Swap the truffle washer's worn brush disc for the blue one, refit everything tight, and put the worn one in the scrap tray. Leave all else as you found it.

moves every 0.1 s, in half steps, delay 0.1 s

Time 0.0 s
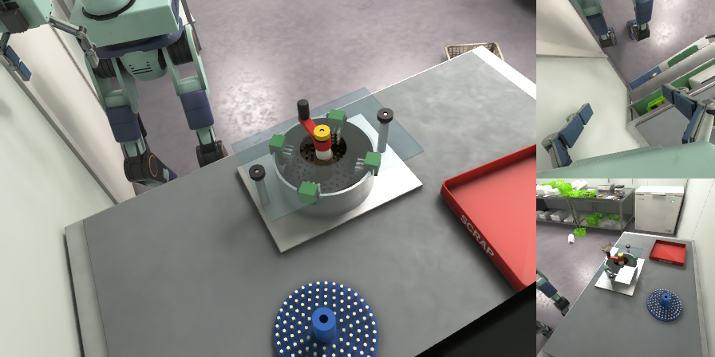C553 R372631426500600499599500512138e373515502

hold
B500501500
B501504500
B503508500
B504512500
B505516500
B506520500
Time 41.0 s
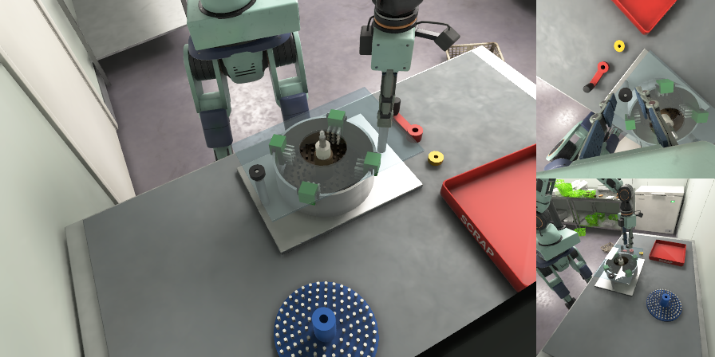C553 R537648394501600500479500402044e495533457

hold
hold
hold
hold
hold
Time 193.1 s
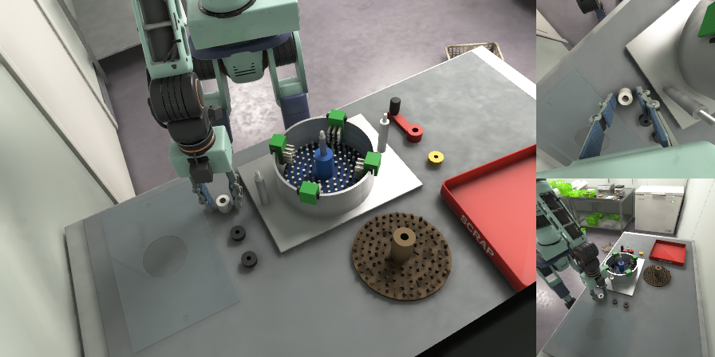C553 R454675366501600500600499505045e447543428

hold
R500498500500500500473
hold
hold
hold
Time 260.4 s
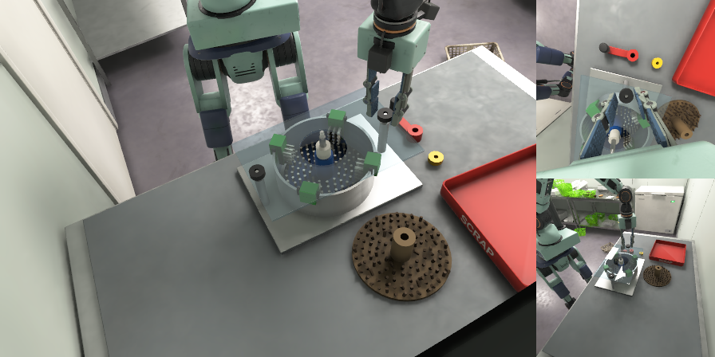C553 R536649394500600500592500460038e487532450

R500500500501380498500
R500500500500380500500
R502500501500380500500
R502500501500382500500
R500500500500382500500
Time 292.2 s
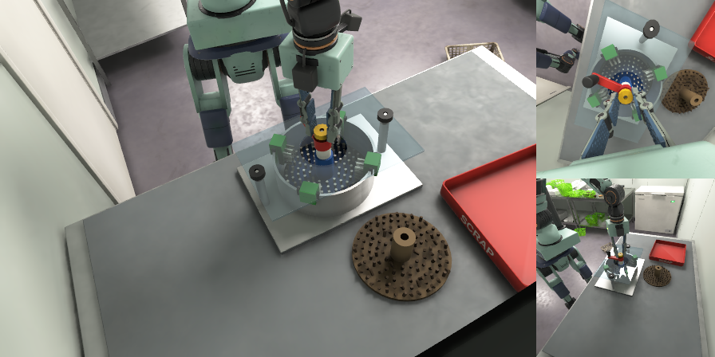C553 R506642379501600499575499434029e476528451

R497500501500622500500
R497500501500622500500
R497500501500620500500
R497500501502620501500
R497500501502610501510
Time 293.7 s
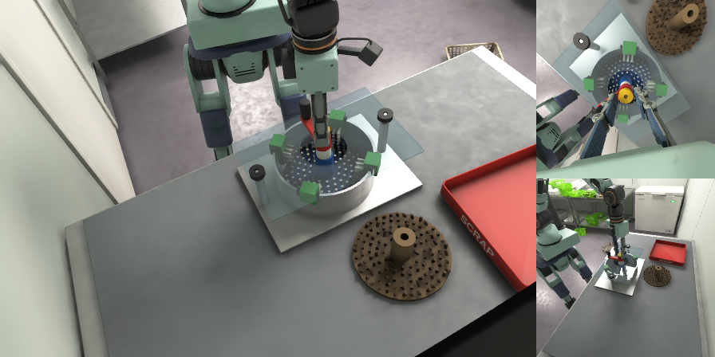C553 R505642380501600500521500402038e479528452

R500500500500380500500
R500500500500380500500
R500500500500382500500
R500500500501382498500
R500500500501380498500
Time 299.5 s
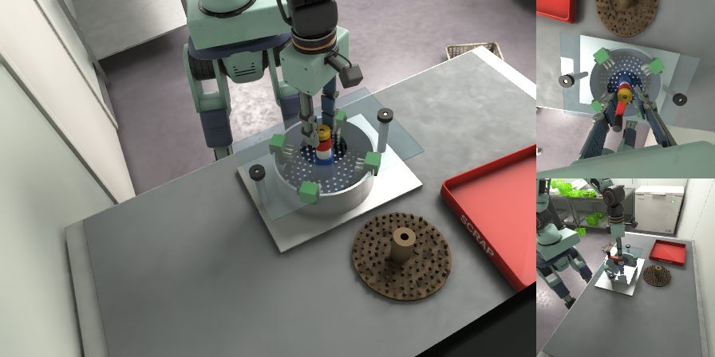C553 R505642380501600500441500419038e484529454

R503500499500384500500
R501500498500380500500
R500500500500382500500
R500500500500380500500
R500500500500382500500
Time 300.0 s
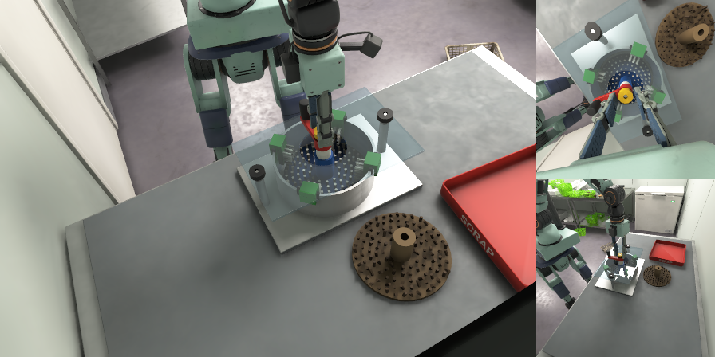C553 R505642380500600500542500409038e478528451

R500500500501378498500
R500500500501380498500
R500500500500382500500
R502500501500380500500
R500500500500380500500
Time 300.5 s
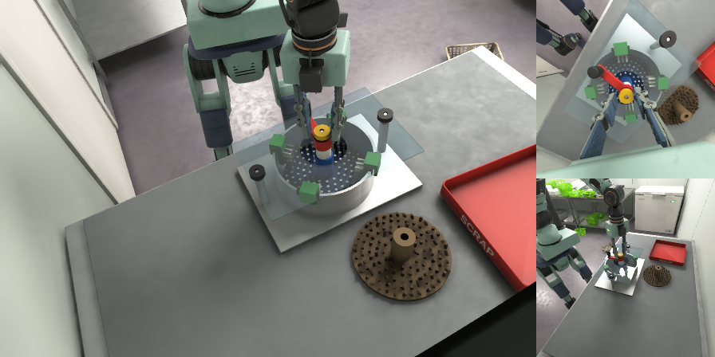C553 R506642380501600500600499499038e471528448

R500500500500380500500
R500500500500380500500
R500500500500382500500
R500500500500382500500
R500500500500380500500
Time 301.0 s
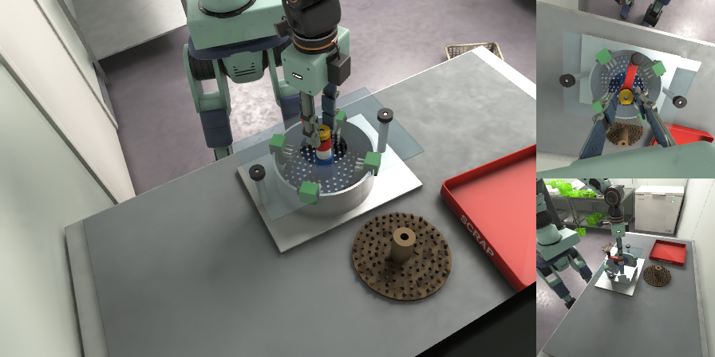C553 R505642380501600500543500590038e465529445

R500502500500382500500
R500502500500380500500
R500500500500380500500
R500500500500380500500
R500500500500380500500e466512482
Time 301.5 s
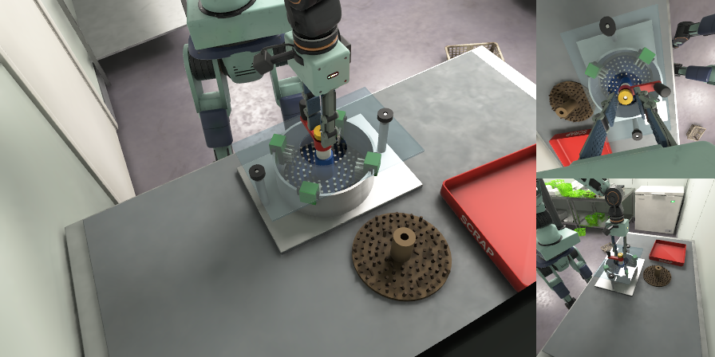C553 R505642380501600500438501578038e459530442

R500500500500380500500
R501500498500390500481
R502500501500430500500
hold
hold
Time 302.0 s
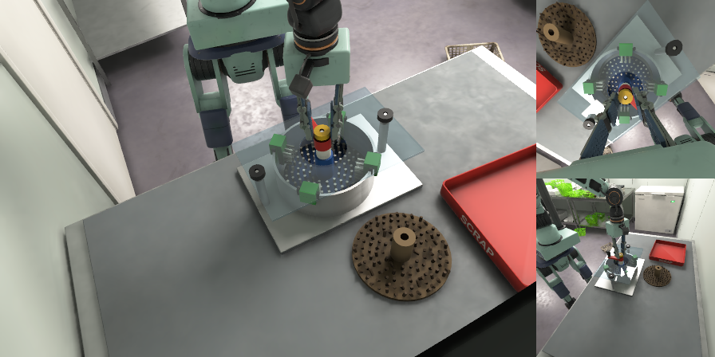C553 R506642379501600500400501503029e452533439

hold
hold
hold
hold
R500500500500548500500
R498500499500596500500
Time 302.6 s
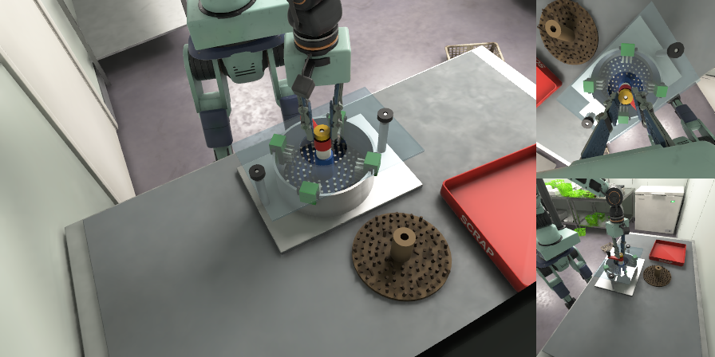C553 R506642379501600500400501507028e454532439

R497500501500614500500
R497500501500616500500
R497500501500616500500
R497500501500614500500
R497500501500616500500
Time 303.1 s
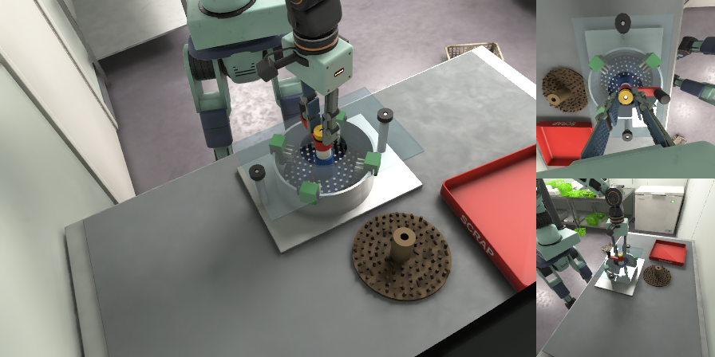C553 R506642379501600500457501590028e461530443

R497500501500616500500
R497500501500616500500
R497500501500614500500
R497500501500616500500
R497500501502616501500
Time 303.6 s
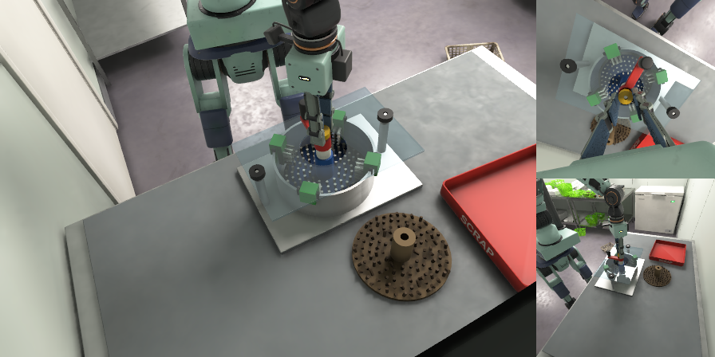C553 R506642380501600499560500580028e467528447

R497500501502616501500
R497500501502608501500
R497500501500584500500
R497500501500556500500
R497500501500542500500
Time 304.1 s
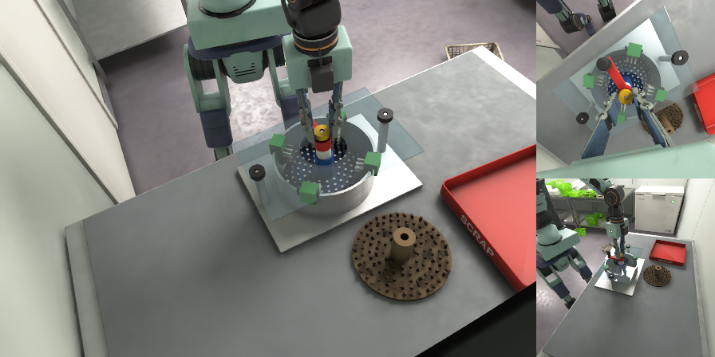C553 R506642380501600499600499501028e472528449

R497500501500538500500
R497500501500538500500
R497500501500538500500
R497500501500538500500
R497500501500538500500
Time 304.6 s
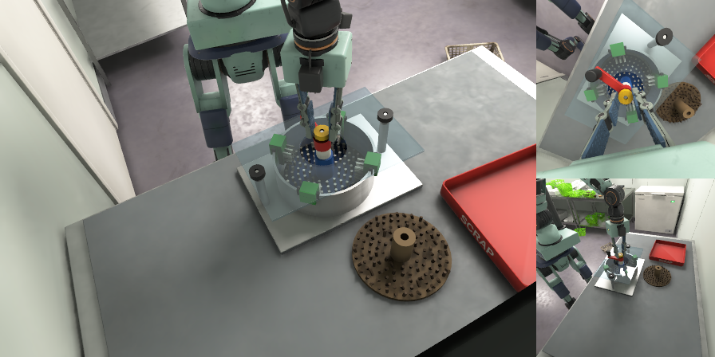C553 R506642380501600499594499465028e474528450

R497500501500538500500
R497500501500538500500
R497500501500538500500
R497500501500538500500
R497500501500538500500
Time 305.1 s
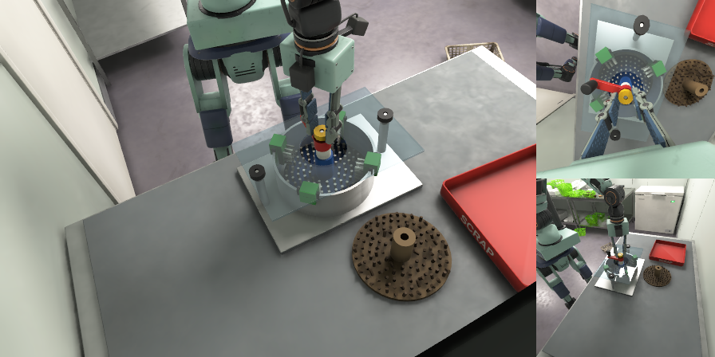C553 R506642380501600499575499433028e476528450

R497500501500538500500
R497500501500538500500
R497500501500538500500
R497500501500540500500
R497500501500538500500
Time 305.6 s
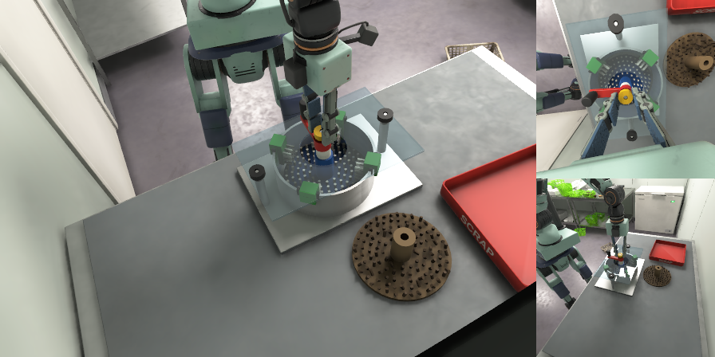C553 R506642379501600499547499412029e478528451

R497500501502530501500
R499500502502520501500
R499500502500514500500
R499500502500514500500
R499500502500514500500
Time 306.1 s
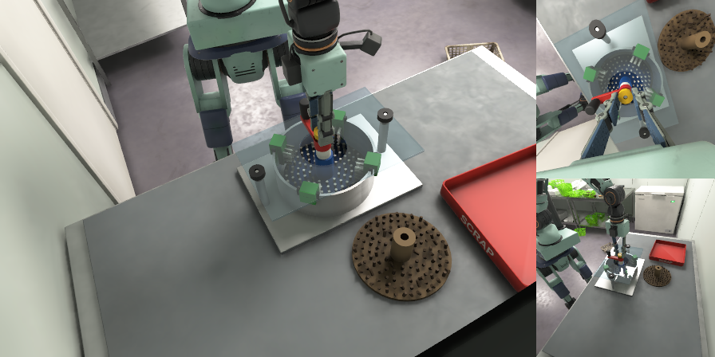C553 R506642379501600499527499404028e479528452

R499500502500514500500
R499500502500522500500
R499500502502532501500
R500500500502538501500
R500500500500498500500
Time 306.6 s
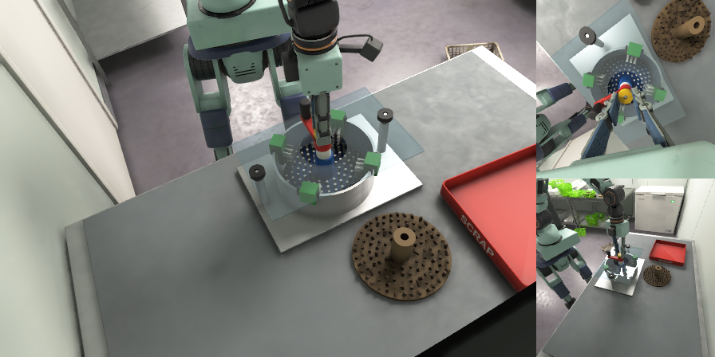C553 R506642379501600500507500400028e481529452

hold
hold
hold
hold
R500500500500506500500
R500500500500512500500
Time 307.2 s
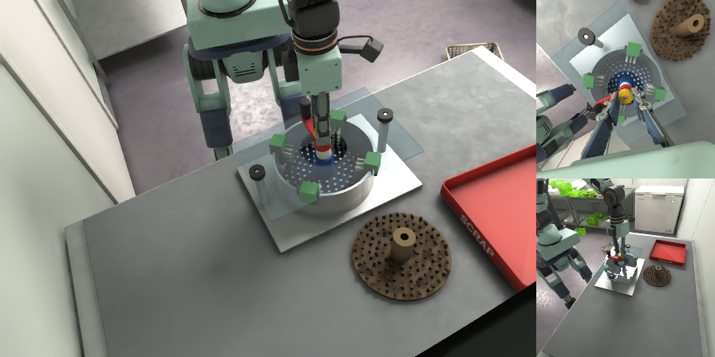C553 R506642379501600500510499401027e480529452

R500500500500512500500
hold
R500500500500506500500
hold
R500500500500506500517
hold
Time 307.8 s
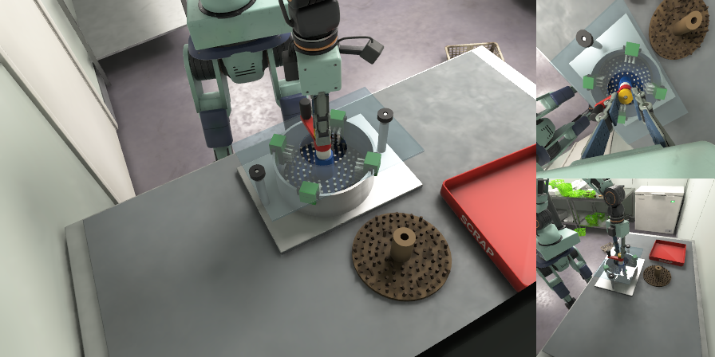C553 R506642379501600499506499400030e480529452

hold
hold
hold
hold
R500480500
R501460498500498500500
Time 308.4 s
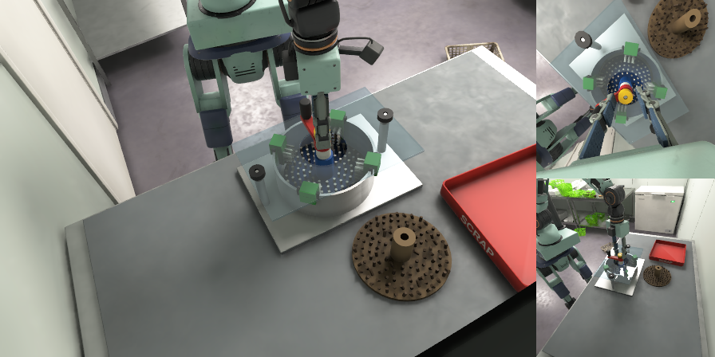C553 R506642380501600500504500400045e480528453

R505446493499488502500
R511448483500478504503
R521464469499462508500
R528488457497446512503
R537514444495428513500
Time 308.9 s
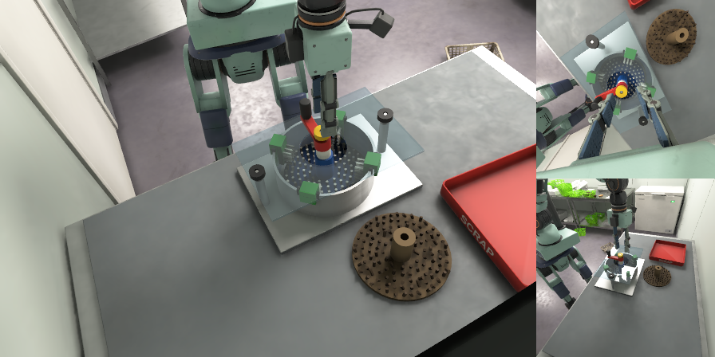C553 R509630375497600498527499404049e482529451

R543532433492416514503
R546544428488410515500
R548546428485408511500
R548546427482406508500
R548546427481406505500
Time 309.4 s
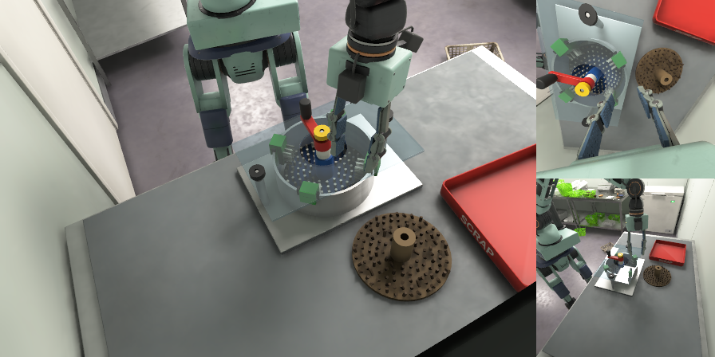C553 R521640357491598483588500453052e488540440

R549546429480406503500
R548542433479412498500
R540536443483426495500
R531528454487442495500
R521522469491460496500
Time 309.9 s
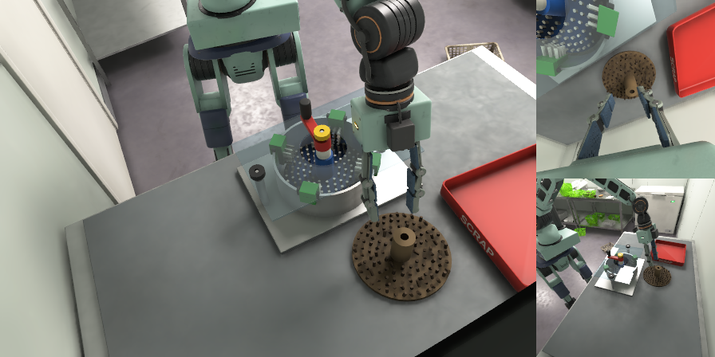C553 R533651339510594466596500528052e483548429

R514518482493474497500
R508512490497486497500
R505506493499492497500
hold
R500502500
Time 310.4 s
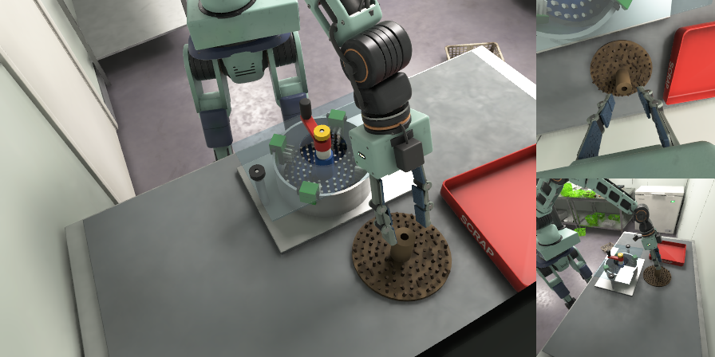C553 R536654335519592465589499546052e480550426

hold
hold
R499520497
R499538497
R501544498
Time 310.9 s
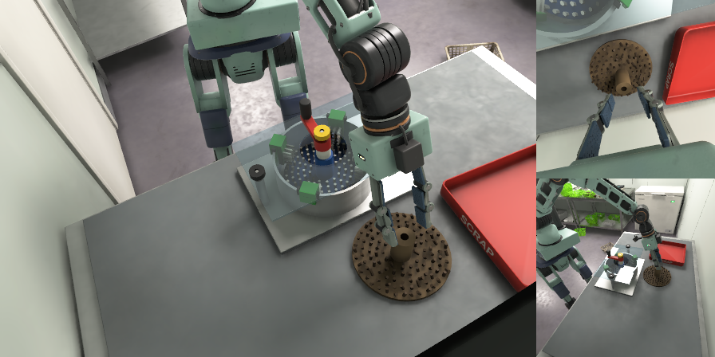C553 R536657335519592465589499546052e481552424

R500534500
R499524502
R500514500
R500506500
hold
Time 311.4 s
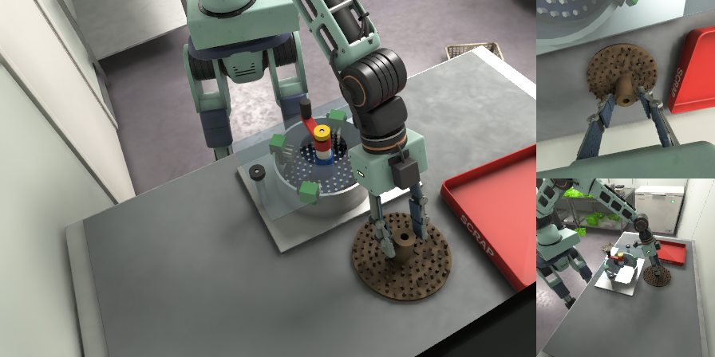C553 R536664335519592465589499546052e482555423

hold
R500500500500498500473
hold
hold
hold
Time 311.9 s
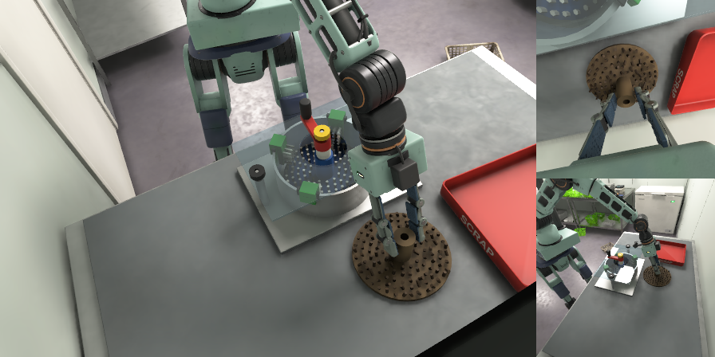C553 R536664335519592465589499546035e482555423

hold
hold
hold
hold
R504480501
R510458502
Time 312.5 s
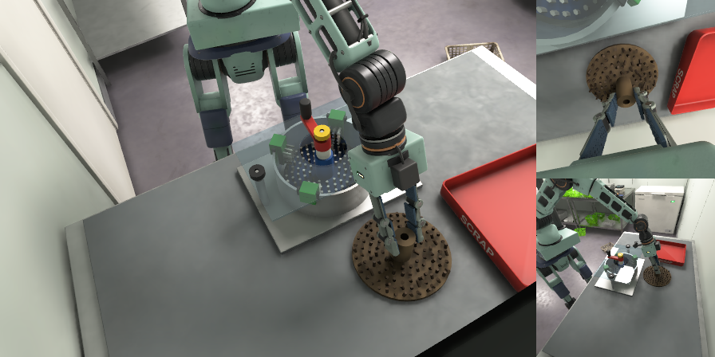C553 R536664335519592466589499546035e481554423

R529438507498496499500
R549434513500492500500
R564450519499490502500
R575468521498490499500
R593484526498486499500
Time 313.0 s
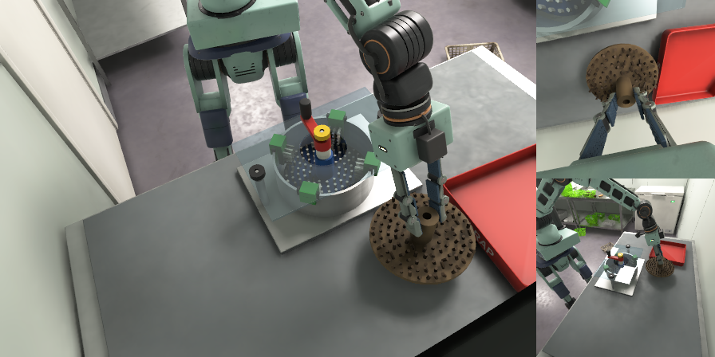C553 R547650339520592467586500551035e486551427

R609486530500484500500
R618488534500482500500
R620488534498482499500
R610490531499484497500
R602494530499484497500
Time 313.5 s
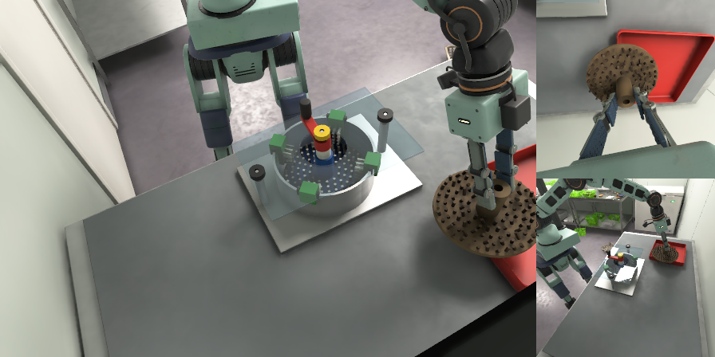C553 R577647347525592470577500564035e501562428

R581514523498488499500
R558534516498492499500
R531554508
R510562502501498498500
R502552501501498498500
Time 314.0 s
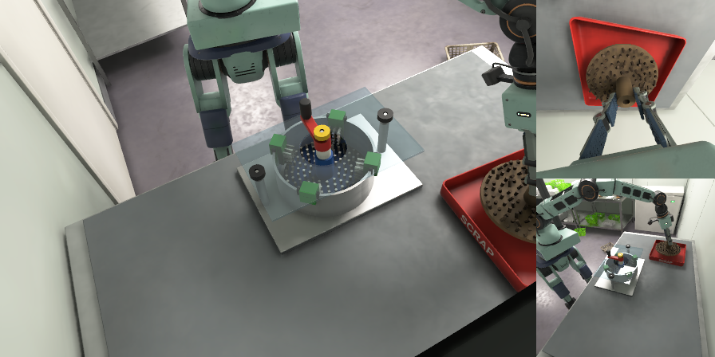C553 R593656352527592472572500570035e510574428

R500538500
R499520502
R497514501
hold
hold
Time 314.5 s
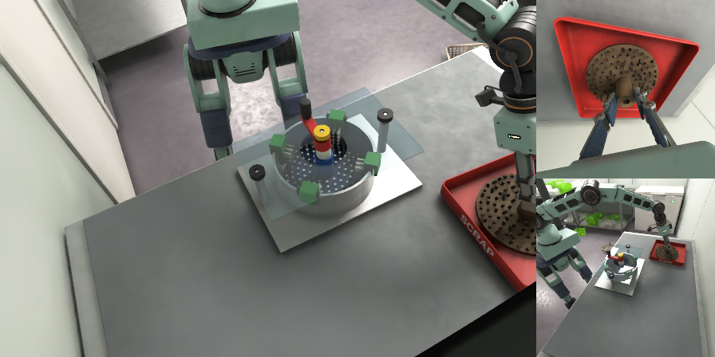C553 R594663352529592472571499570035e510576427

R500504500499500502517
hold
R500504500
R500500500500500500500
hold
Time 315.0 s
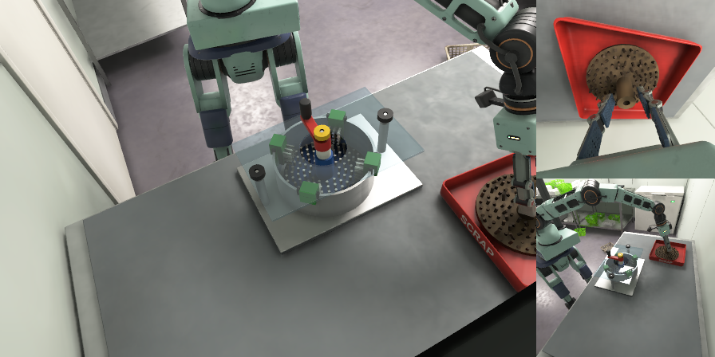C553 R593664352528592472571500570052e510577427

hold
R500478500
R500454500500500500510
R494434504502500501500
R487426512505500504540
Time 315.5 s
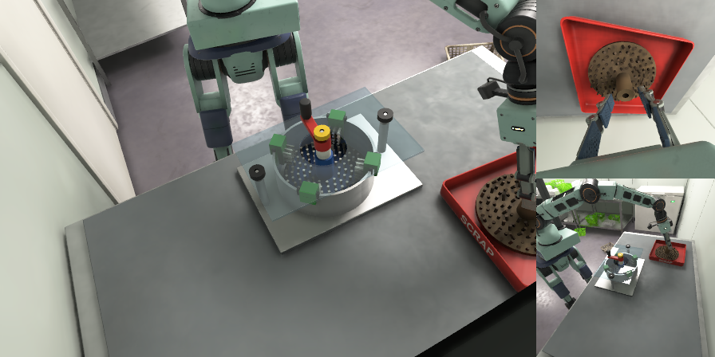C553 R593656352528592472571500570063e509573428

R469422531513500511540
R452422550519500518540
R442422561523500524540
R436422563524500527540
R443432557524500522531
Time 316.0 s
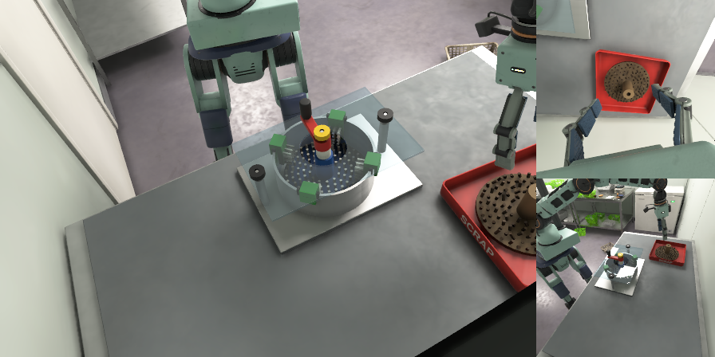C553 R581634365512598488571500571121e506562432

R454444546519500518500
R468462532514500514500
R478474524511500511500
R486486514
R490492509505500504500
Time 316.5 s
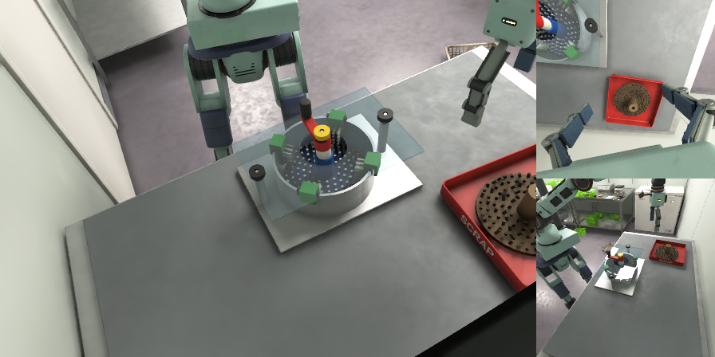C553 R572624373502600499571499571138e506561433

hold
hold
hold
hold
hold
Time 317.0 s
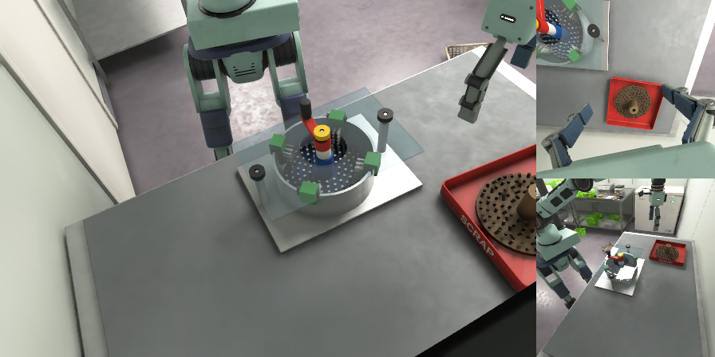C553 R572624374501600500571499571138e507562433

hold
hold
hold
hold
hold
